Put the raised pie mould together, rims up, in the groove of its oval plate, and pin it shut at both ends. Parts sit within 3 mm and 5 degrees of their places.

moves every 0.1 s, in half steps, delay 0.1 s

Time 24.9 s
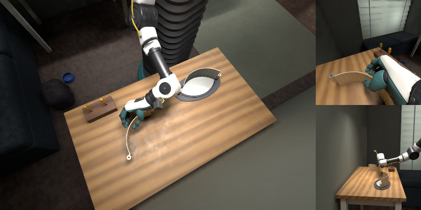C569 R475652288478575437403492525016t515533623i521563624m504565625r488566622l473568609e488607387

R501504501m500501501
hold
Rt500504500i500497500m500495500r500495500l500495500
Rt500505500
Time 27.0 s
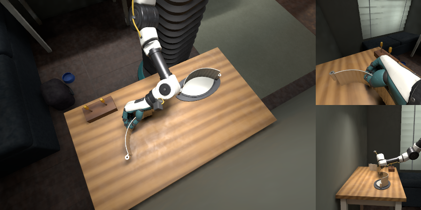C569 R475651288478575437403492525000t516543623i520555625m503551625r488547621l472551609e487607388

R501464501
R501476501
R501488501
hold
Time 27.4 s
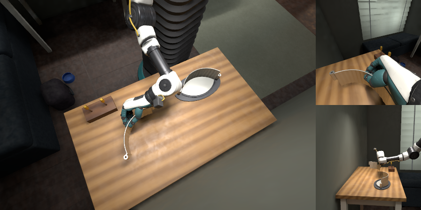C569 R475644288478575437403492525000t516543623i520555625m503551625r488547621l472551609e485606387

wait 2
R501498501
Rt503536477r501497499
R499496501
hold
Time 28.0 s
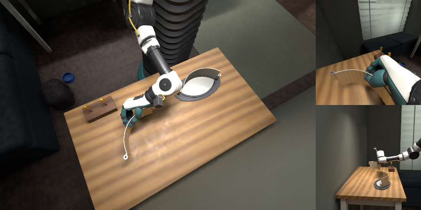C569 R475644288478575437403492525000t516543623i520555625m503551625r488547621l472551609e485606387

hold
hold
R508500500499494501500
R516500499499488501500
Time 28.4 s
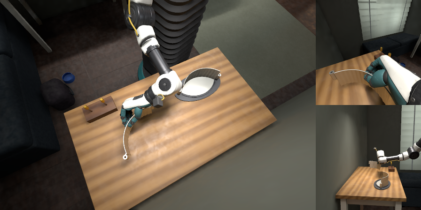C569 R474644288478574437403491524000t516543623i520555625m503551625r488547621l472551609e484606388

R521500500500482500500
R527498497499476499500
R534500496497468500500
R540500496499462501500
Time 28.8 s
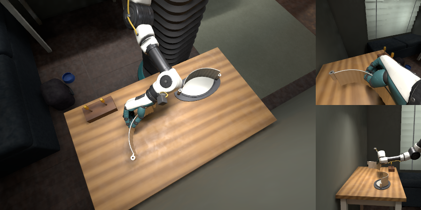C569 R480644287487574434401491509000t516543623i520555625m503551625r488547621l472551609e482608391

R543498496499460501500
R544496498497460500500
R543496499497460500500t502536478r500498498
R543496499499462501500
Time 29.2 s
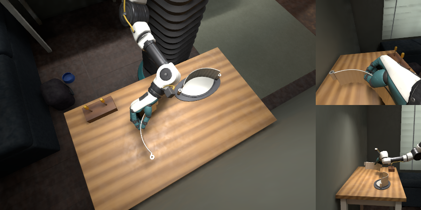C569 R489644286506573432402491481000t516543623i520555625m503551625r488547621l472551609e476609396

R544496501499462501500
R545496502499460499500
R547496504499460499500
R547494504499462501500
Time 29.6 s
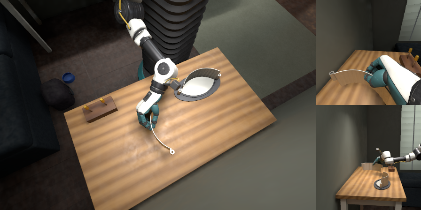C569 R500643286526573436412490453000t516543623i520555625m503552625r488548621l472551609e471609399

R545494505499462501500
R547494504497460500500
R546494506497460500500
R548492508499462501500
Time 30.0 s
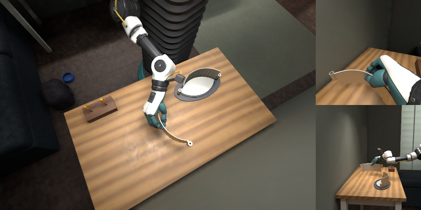C569 R510642287542572445429488430000t516543623i520555625m503552625r488548621l472551609e467608401

R548492511499462501500
R549494509499460501500
R549494512499460501500
R550492514499462501500
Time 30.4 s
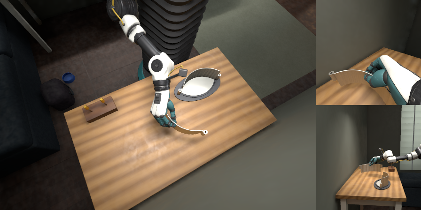C569 R521641290555572458452487413000t516543623i520555625m503552625r488548621l472551609e465607400

R549492515500462500500
R550490516500462500500
R547490519499464501500t501535479i499476488
R544492519499468501500
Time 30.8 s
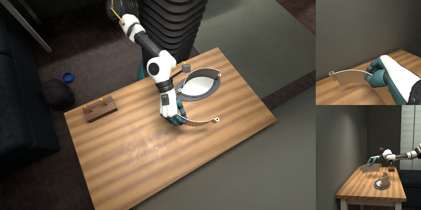C569 R532639293564572475478486403000t516543623i520555625m503552625r488548621l472551609e465607399

R543494520499468501500
R544492522499468501500
R547492525500466500500
R550494531500464500500
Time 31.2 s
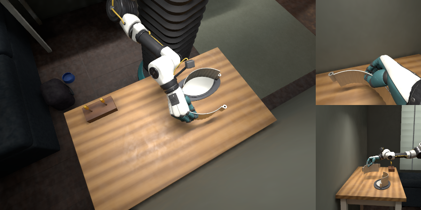C569 R541638298568573490502484401000t516542623i521555625m503552625r488548621l472551609e467606396

R551494535500464503500
R553496541500464503500
R553500549500462500500
R554504559500462500500
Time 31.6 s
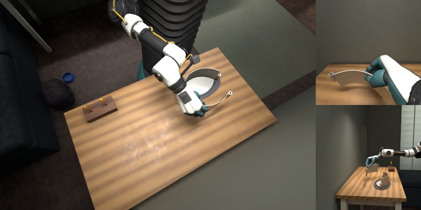C569 R552637307568573508528484405000t516542623i521555625m503552625r488548621l472551609e469606394

R549514572501464501500
R542526581503468500500
R525536575503476500500
R507540558501486501500
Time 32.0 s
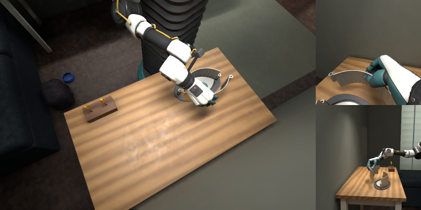C569 R562641323564573525550485415000t516542623i521555625m503552625r488548621l472551609e471608398

R498534540
R495522521
R498510510
R500504503
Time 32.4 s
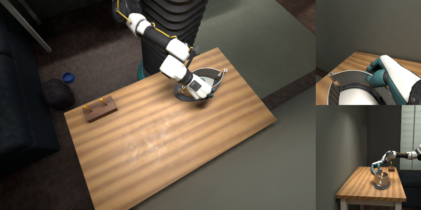C569 R561647330562573527554485417000t516542623i521555625m503552625r488548621l472551609e470610401

hold
hold
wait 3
R501502501
hold
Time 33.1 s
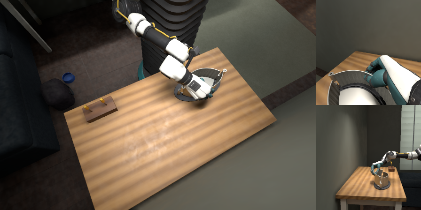C569 R561647330562573527554485417000t516542623i521555625m503552625r488548621l472551609e470610401

hold
hold
R498500507503500500500t500536479m502487493r500498499
R497502514504502499500
R497506514503502500500
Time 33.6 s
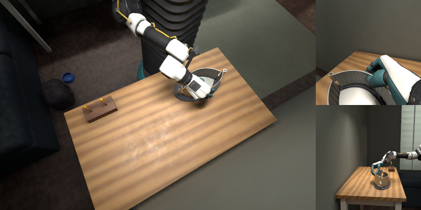C569 R561647331562573528554486417000t515542623i521554625m504552625r487548621l472551609e469610402

R497508511
R498510507501500501500
R498512504
R500514503
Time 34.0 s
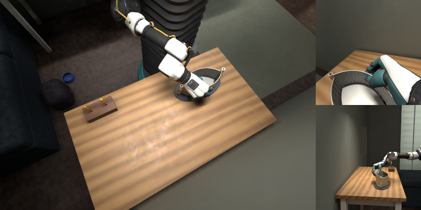C569 R560649332562573528553487416000t515542623i521554625m504552625r487548621l472551609e469610403

R501512501
R501510501500500500500
R501506501
R500504503
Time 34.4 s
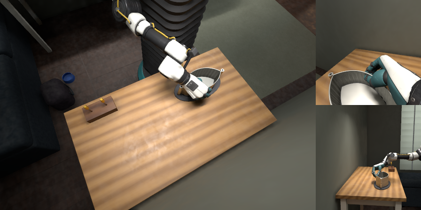C569 R560651332563573528553487416000t515542623i521554625m504552625r487548621l472551609e470611404

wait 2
Rt499520491i499488495m501493497r500499500
Rt499500500i500499500m500499500r500500501
Rt500498500i500502500m500502500r500502500l500502500
R501504501t500496500i500504500m500504500r500504499l500505500
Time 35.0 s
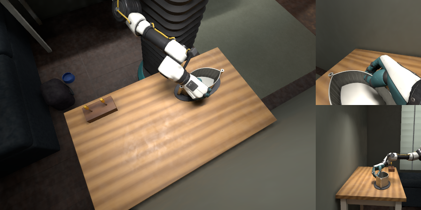C569 R560651333562573528553487416000t516540624i521556625m504553626r487548621l472551609e470611404

Rt499493500i500508500m500511500r500514499l500511500
Rt499491500i500508500m500510500r500513501l500512500
Rt500494500i500503500m500506500l500508500
Rm500501500l500504500
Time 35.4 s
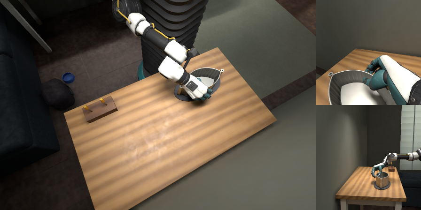C569 R560652333562573529553488416017t515532624i521564625m504563625r487562621l472563609e470611404

R500496500t500493500i500505500m500506500r500508500l500508500
R499490499
R496480498
R492468497
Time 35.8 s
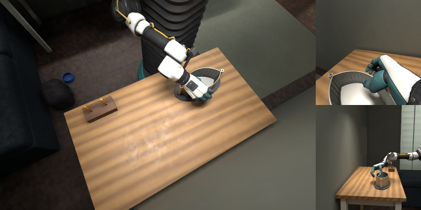C569 R559649332562573528553488416028t515526624i521568625m504568625r487569621l472570609e469610403

R486454494
R482444489498502504500
R472446485497504511500r501500500
R459456478493506520500
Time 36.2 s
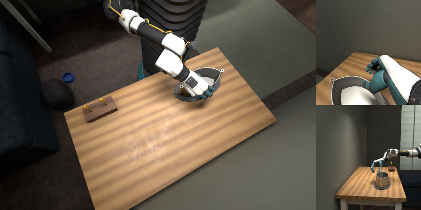C569 R555639330560575527552489415029t515525624i521569625m504569625r487570621l472571609e461604399

R456468475493508522500
R463478480495508521500
R474486486495506515500
R485494492497502511500
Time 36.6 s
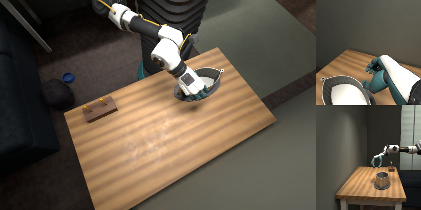C569 R546633325550584520549492413029t515525624i521569625m504569625r488570621l472571609e454598395

R493498495
hold
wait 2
Rt500499501i500502501m500499500
Rt500491502i499511502m500491494r500495498l501499500
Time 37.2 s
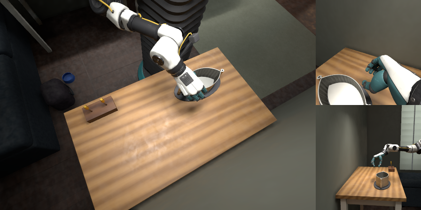C569 R545633324548586520549493413029t515525624i521569625m504569625r488570621l472571609e454597394

Rt500478502i497524502m501478477r501479485l503487495
Rt500469500i495530499m502477462r502472467l507472480
Rt500472497i495526496m502487461r502477453l506471462
Ri497514496m501496472r501492463l504483458
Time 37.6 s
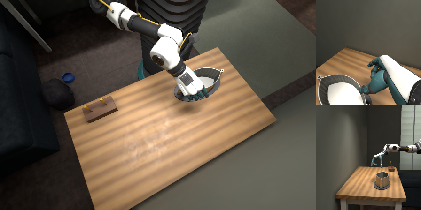C569 R545633324548586520549493413062t515496625i516600626m506544588r490541589l478543590e454597394

Rm500500487r500499479l501495473
Rm500499494
Rr500500498
Rr500500498l500500498 B496501500
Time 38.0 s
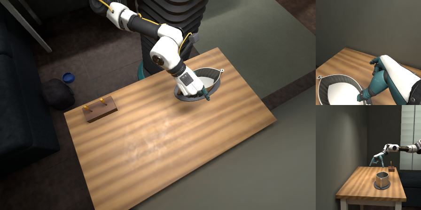C569 R545633324548586520549493413071t515488623i515606624m506544574r490540568l479538563e454597394

R501500501 B486504500
Rl500500498 B471508499
B458512498
Rl500500499 B450514498
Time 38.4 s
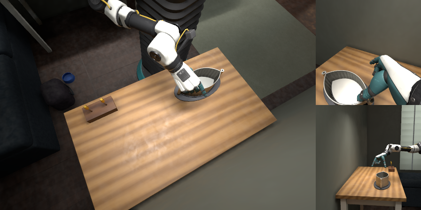C569 R540633334548586520549493413071t515488623i515606624m506544574r490540566l479539561e448597405

B447515498
B449514498
B456512499
B468509499
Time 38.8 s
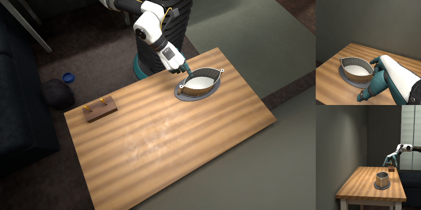C569 R528633355548586519548492413071t515488623i515606624m506544574r490540566l478539560e438597425

B482505499
hold
hold
hold
